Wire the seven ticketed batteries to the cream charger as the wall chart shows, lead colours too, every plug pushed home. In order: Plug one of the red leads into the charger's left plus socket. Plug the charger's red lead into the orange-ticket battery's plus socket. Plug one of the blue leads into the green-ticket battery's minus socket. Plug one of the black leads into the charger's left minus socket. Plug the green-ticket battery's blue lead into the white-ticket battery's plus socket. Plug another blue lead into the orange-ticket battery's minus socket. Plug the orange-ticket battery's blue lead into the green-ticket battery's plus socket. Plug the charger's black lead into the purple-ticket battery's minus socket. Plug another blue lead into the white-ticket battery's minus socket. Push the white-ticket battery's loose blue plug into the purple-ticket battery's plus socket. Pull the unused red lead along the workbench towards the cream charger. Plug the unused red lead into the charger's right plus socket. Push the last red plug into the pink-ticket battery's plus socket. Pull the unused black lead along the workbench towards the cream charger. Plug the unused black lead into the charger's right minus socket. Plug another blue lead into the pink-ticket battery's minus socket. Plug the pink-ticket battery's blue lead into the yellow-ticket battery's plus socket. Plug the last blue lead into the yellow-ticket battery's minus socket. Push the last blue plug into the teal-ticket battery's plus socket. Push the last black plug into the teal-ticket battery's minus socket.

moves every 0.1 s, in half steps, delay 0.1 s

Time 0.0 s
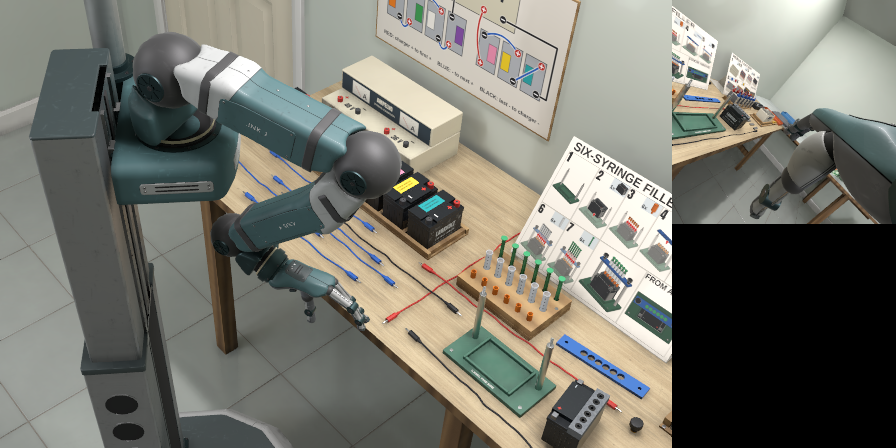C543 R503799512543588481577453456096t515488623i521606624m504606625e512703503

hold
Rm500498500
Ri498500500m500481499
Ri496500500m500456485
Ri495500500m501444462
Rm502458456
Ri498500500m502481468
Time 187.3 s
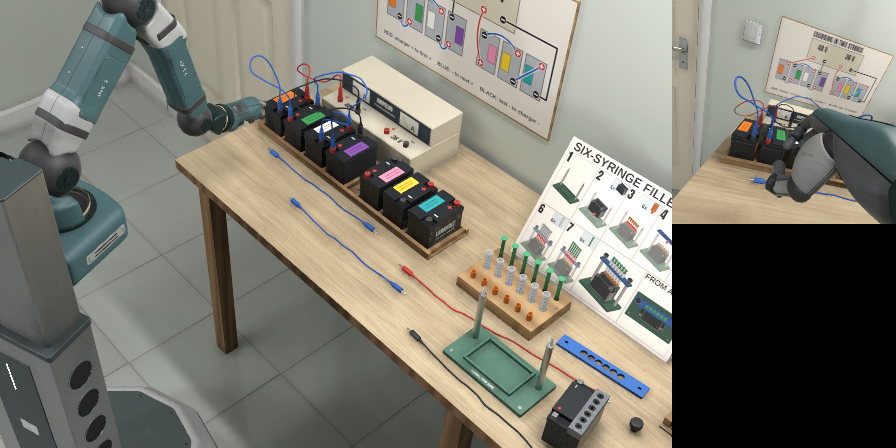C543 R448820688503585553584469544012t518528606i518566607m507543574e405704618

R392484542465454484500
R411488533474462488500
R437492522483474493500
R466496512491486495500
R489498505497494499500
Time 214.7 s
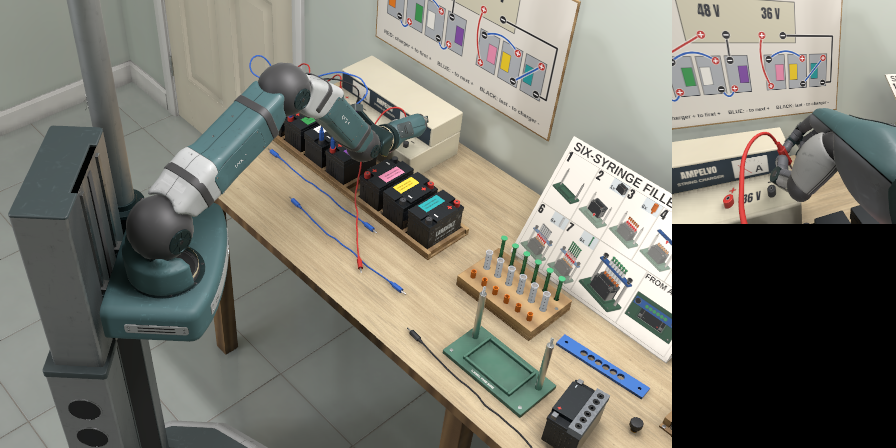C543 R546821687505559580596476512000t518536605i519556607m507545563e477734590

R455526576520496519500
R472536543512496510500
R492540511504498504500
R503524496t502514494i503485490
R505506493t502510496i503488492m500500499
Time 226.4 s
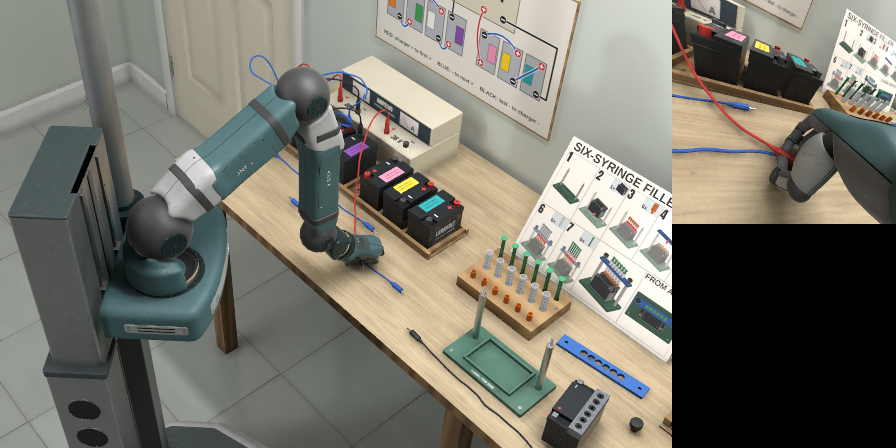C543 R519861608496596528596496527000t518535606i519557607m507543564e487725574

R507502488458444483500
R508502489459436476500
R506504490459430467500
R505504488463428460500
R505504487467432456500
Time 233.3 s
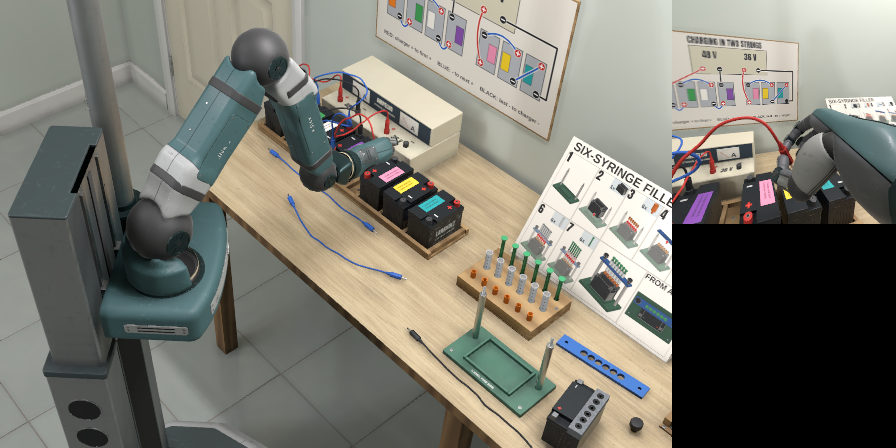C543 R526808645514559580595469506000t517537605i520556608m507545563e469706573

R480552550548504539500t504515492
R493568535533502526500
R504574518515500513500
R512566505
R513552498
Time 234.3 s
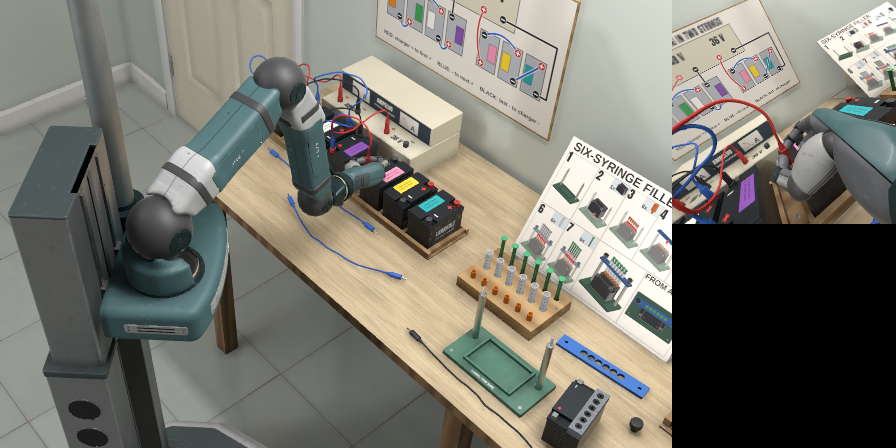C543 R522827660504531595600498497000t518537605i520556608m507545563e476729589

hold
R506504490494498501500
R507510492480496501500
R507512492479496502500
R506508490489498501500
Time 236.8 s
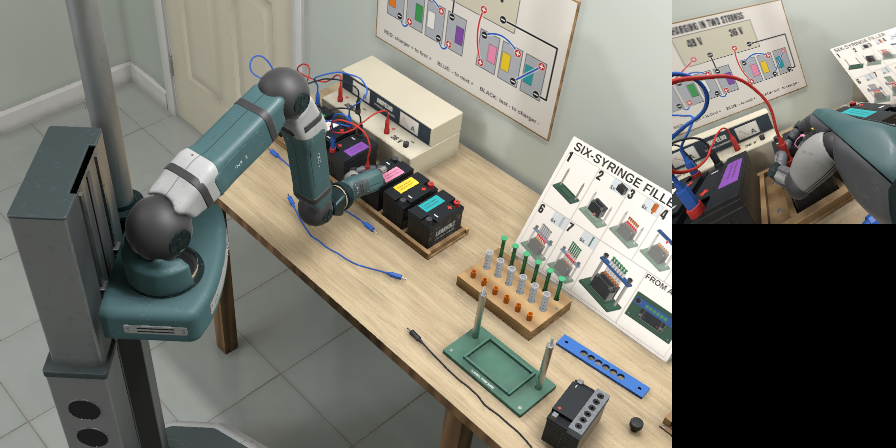C543 R522835660505541591598482502000t522539603i520558608m507545563e477736591

R505508488t499510496i502486492
R506500490t499503499i500495498
R506500490t501499500i501501500
R506502490502500499500t501497500i501503500
Rt501495500i501504499
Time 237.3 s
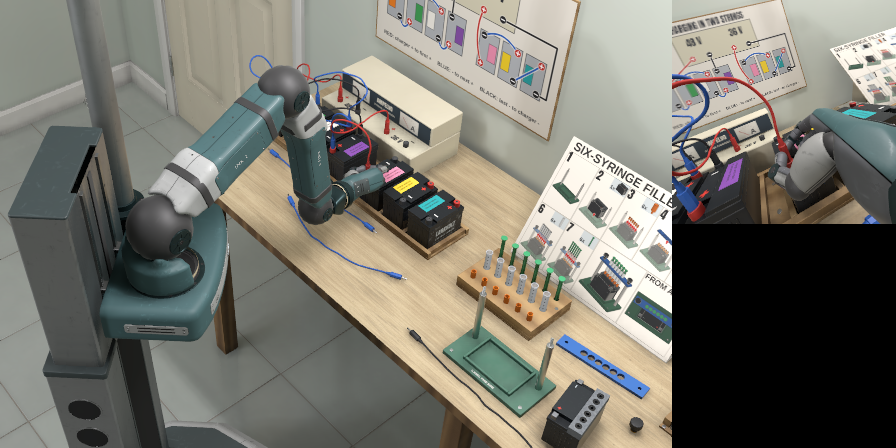C543 R522835660505541591598483502000t521537604i519560609m507545562e477735591

R505500488t498493501i499507498m500499505
R503488470502502499500t496491503m500498507
R502474445500504500500t496495502i498503499m500499508
R497462421487504497500i499500500m500500506
R490456407473502491500m500500505
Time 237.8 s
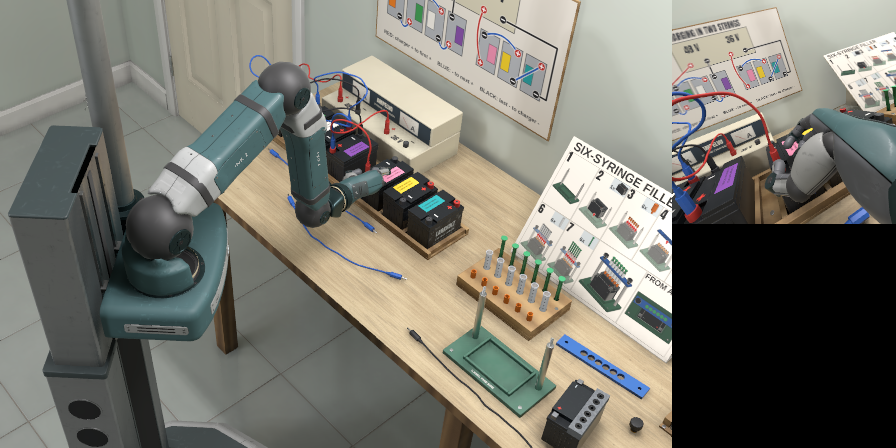C543 R522831653508542590598482500012t518528606i518566607m507543570e478732589

R484458410457496485500
R482464418446488485500
R480468423439482485500
R482470424439480485500
R483470426443478488500
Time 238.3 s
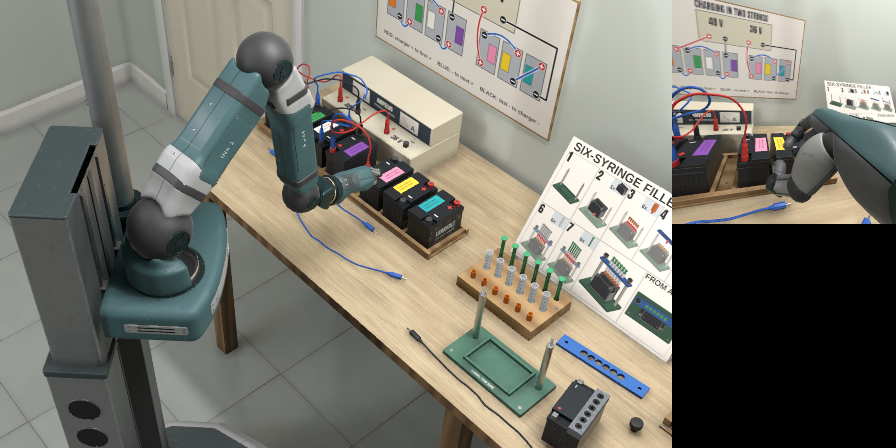C543 R515822631510577563594472519011t518528606i518566607m507543574e471708574

R486474431448476490500
R491480442459480494500
R496486455472486498500
R504494471486492498500
R509500482496496500500
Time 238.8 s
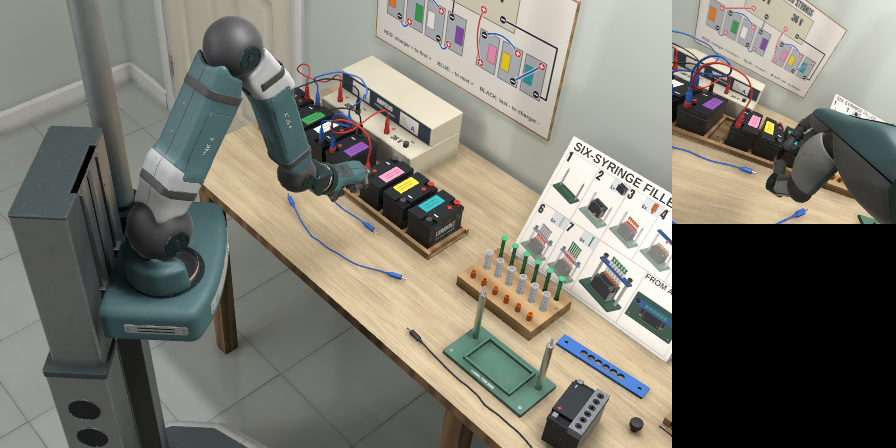C543 R511817618509594533587476544011t518528606i518566607m507543574e459693560

hold
R509500487
B500500500
B499500496
B498500489
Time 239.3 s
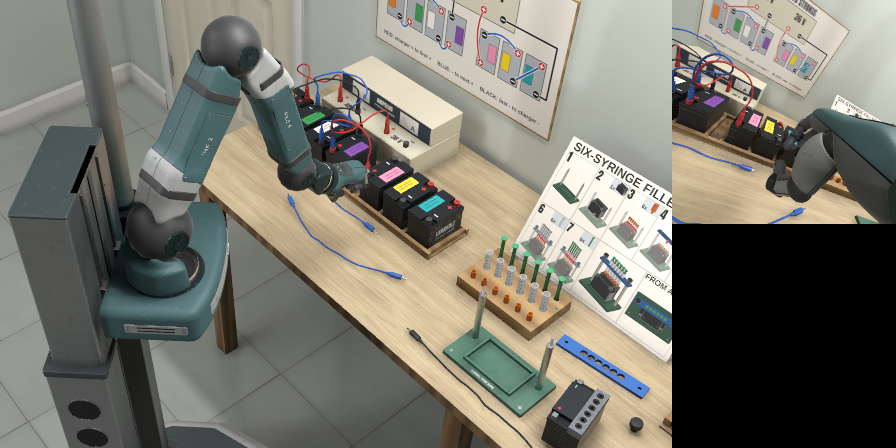C543 R511817618509594532586477545011t518528606i518566607m507543574e458692560

B497500479
B495500471
R510502484 B493500463
B491500455
B489501447
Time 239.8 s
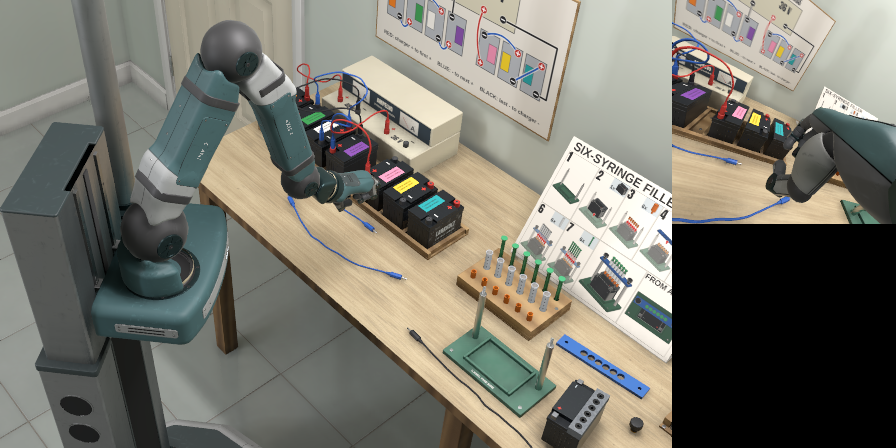C543 R516817608512594531590477536011t518528606i518566607m507543574e458692556

B488501440
R507500483 B487501433
B485501426
B484501421
B484502417
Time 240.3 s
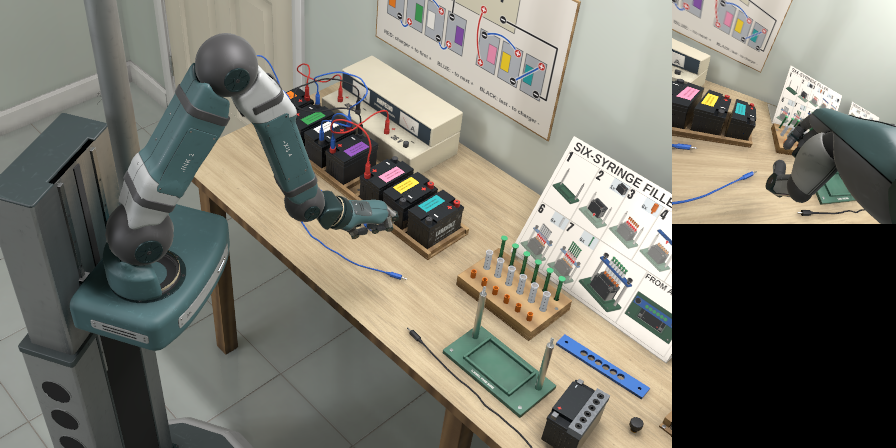C543 R524817584518594527596477515011t518528606i518566607m507543574e456692546

B483502414
R505502482 B483502413
R503502487500500500500 B483502412
R510504502 B482502412
B482502413
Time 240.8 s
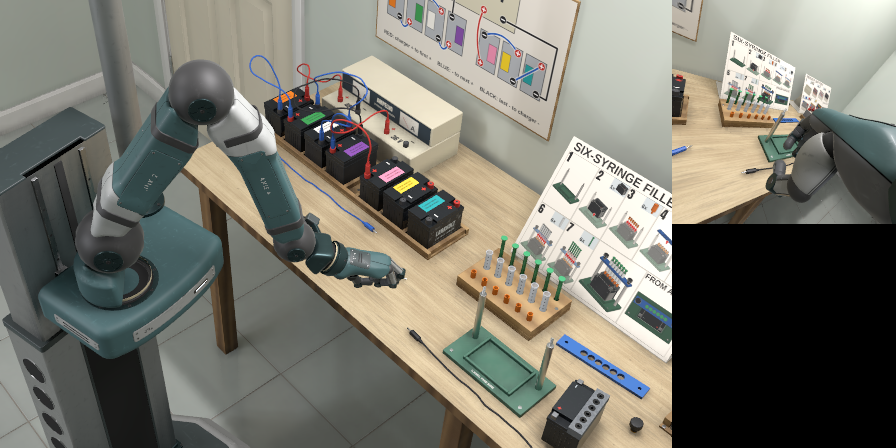C543 R525817546526594521596477486011t518528606i518566607m507543574e451693533

B482502413
B483502415
B484502418
B484502422
B484502427
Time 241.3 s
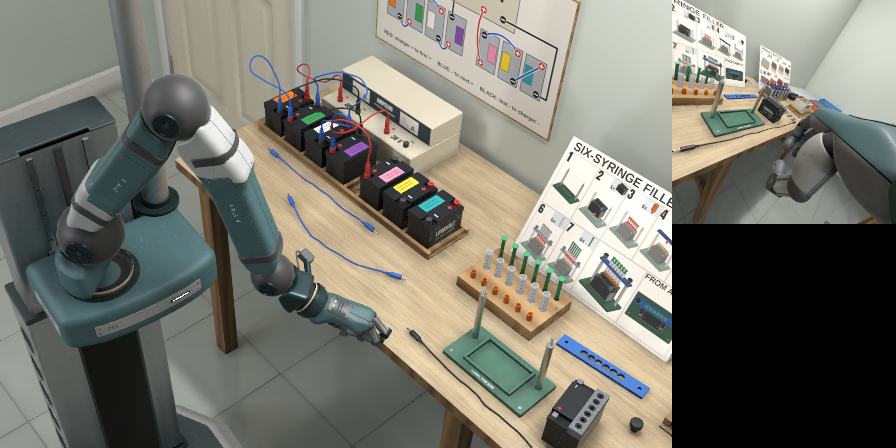C543 R516817512531594512587477457011t518528606i518566607m507543574e441693522

B486502432
B487502438
B489502445
R500500500 B490501453
R498500501 B491501459
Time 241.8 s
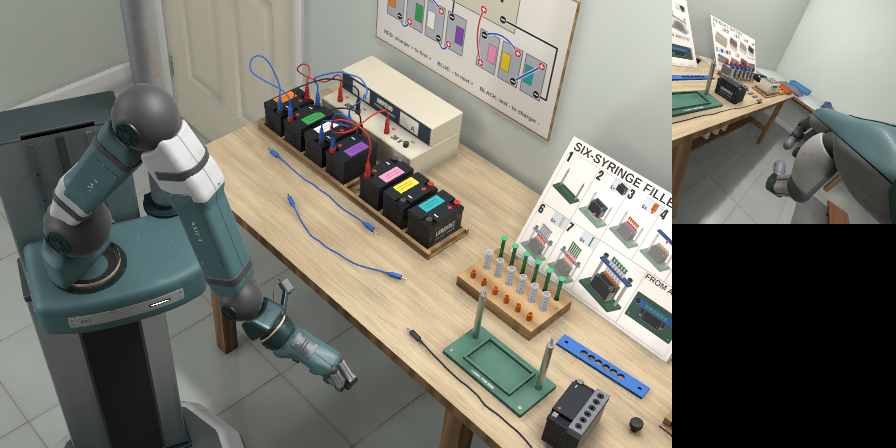C543 R502817489533594504575477438011t518528606i518566607m507543574e431693516

B493501466
R485496492 B495501474
B497501484
R491502491500498500500 B499501493
B501501501
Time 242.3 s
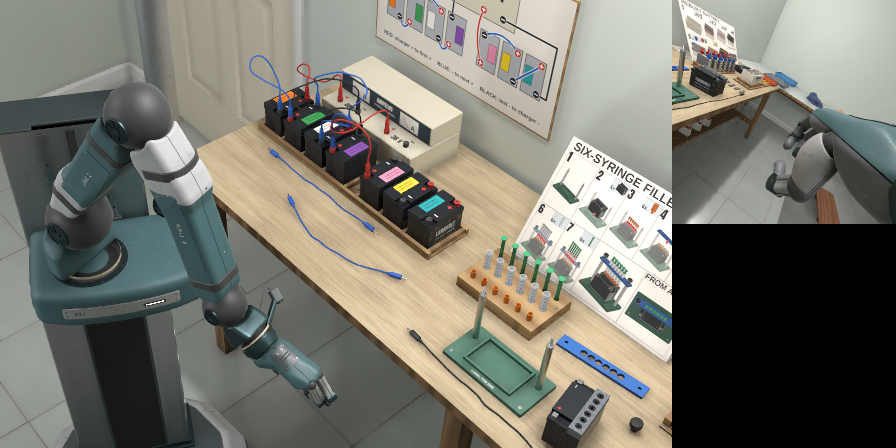C543 R495817482533594501568477430011t518528606i518566607m507543574e425692515

B504501508
B509501517
B514501526
R493502486 B519501534
B522502539
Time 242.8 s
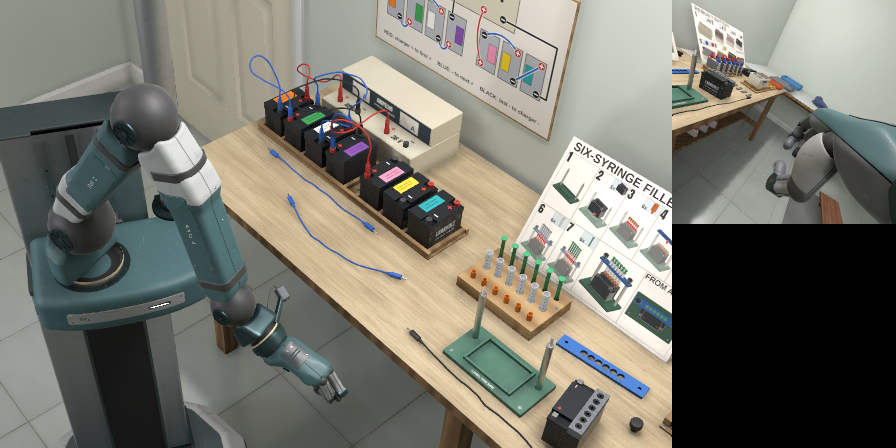C543 R501817485533594503572477435011t518528606i518566607m507543574e427692514

B525502546
B528502551
B532502557
R499504489 B535503564
R504504496 B538503569
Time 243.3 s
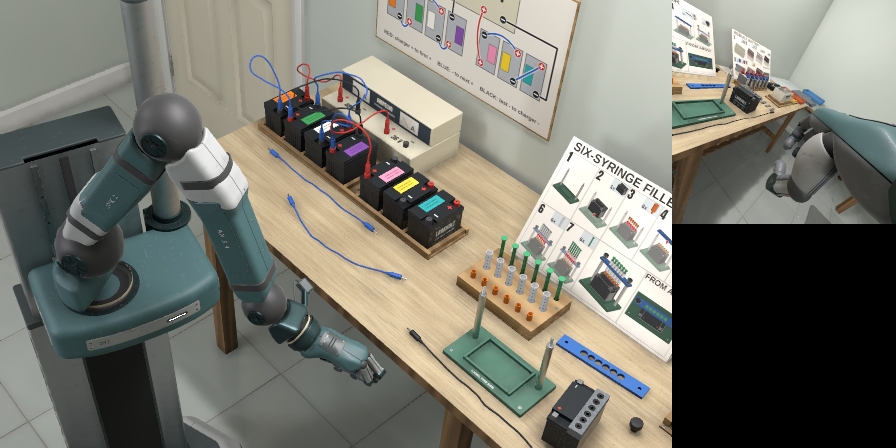C543 R516816494532594510584477451011t518528606i518566607m507543574e440693509

B540503573
B541503576
B542504579
B543504580
B543504578
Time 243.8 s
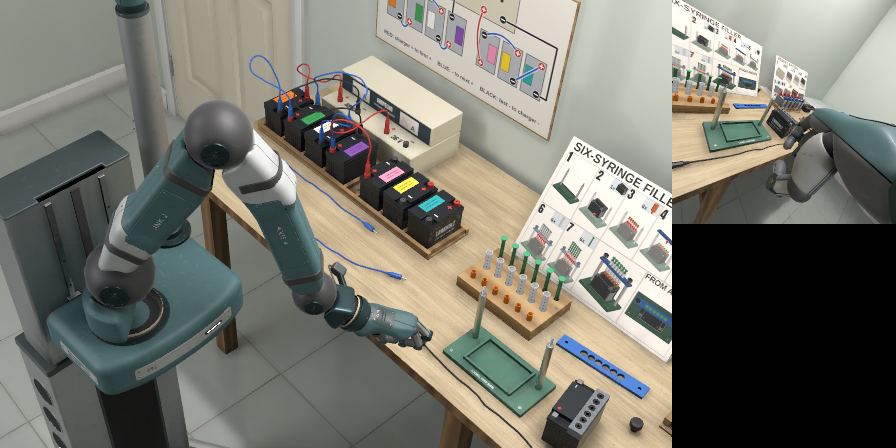C543 R537817515527594519595477479011t518528606i518566607m507543574e459693507

B542504577
B540504576
B538504572
B536503566
B534503560
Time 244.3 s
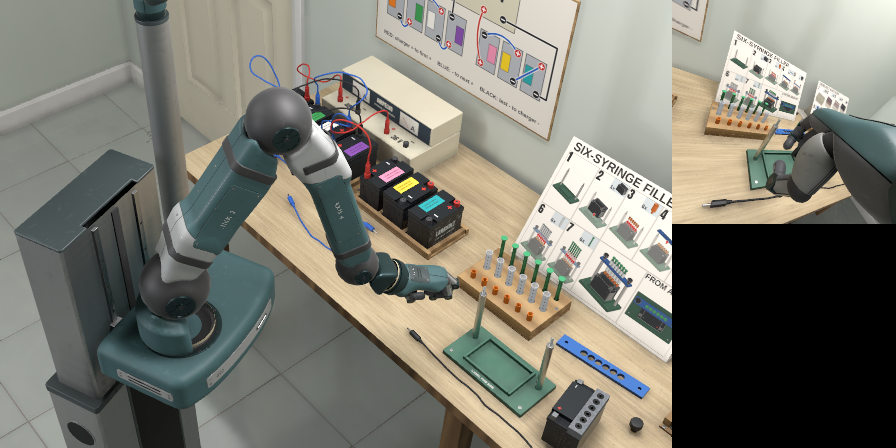C543 R550817544520595525597477508011t518528606i518566607m507543574e478693510

B532502555
B528502547
R503500487 B523502541
B519501533
B515501525
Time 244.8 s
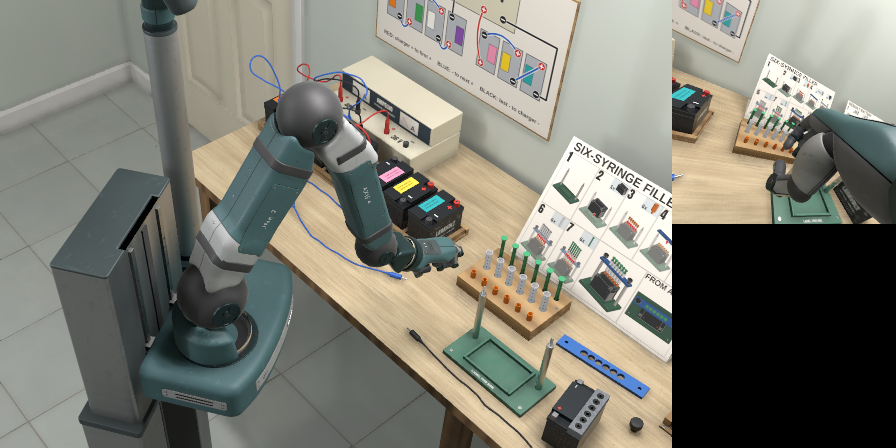C543 R554817561515594530593477527011t518528606i518566607m507543574e490693516

B510501519
R504502504 B506501512
hold
hold
hold
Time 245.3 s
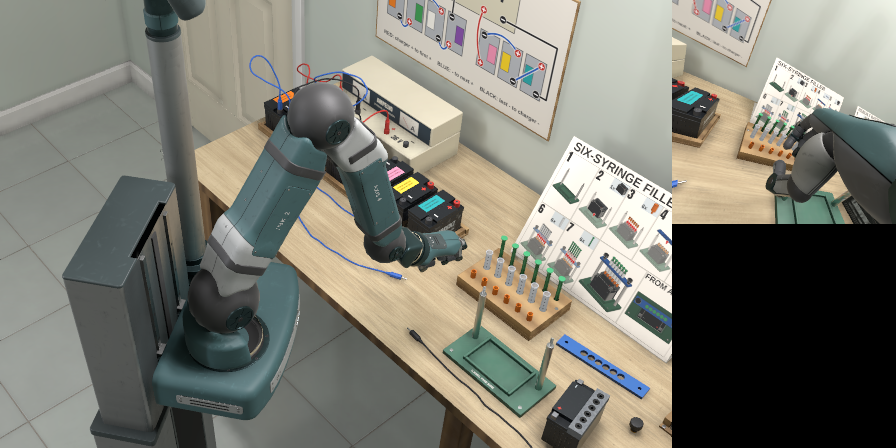C543 R556817565513594530592477531011t518528606i518566607m507543574e495693518

hold
hold
hold
hold
hold
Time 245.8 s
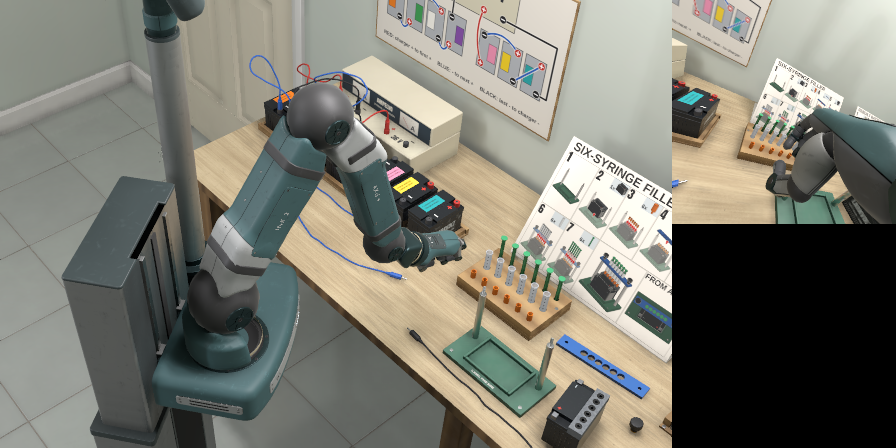C543 R556817565513594530592477532011t518528606i518566607m507543574e495693518

hold
hold
R495518489494498501500
R489538478487494502500
R484558468480490501500
R480572459477488503500
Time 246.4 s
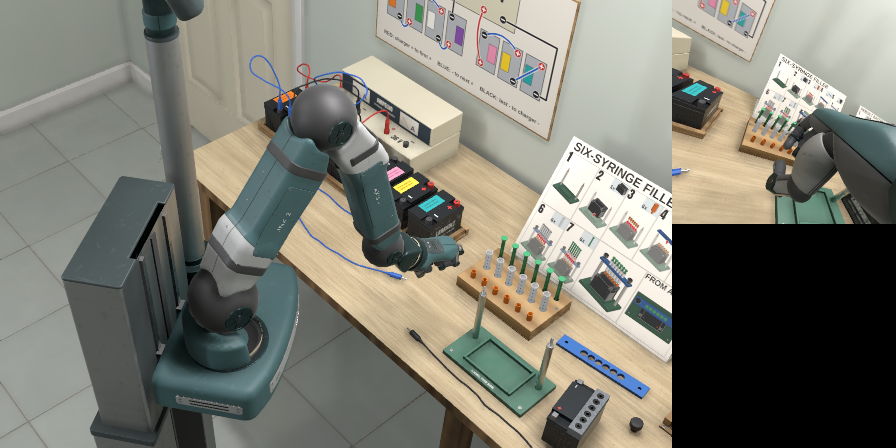C543 R554821563512596526591479535011t518528606i518566607m507543574e497695519

R480582454475486503500
R480586454473484504500
R481584462476484505500
R489576472479486503500
R495560485486490503500
